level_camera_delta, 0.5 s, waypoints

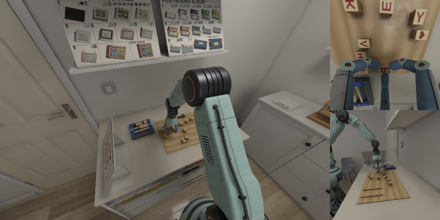R 43 647 520, -1 100 1, -17 1 -98, 25, tips 0 -21 132, 17 10 132, -18 10 133. Base. Camera 722, 0 65 76, 100 0 0

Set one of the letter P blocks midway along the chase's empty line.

R359480519506497502485t500507496i492496495m510493494 B500500500
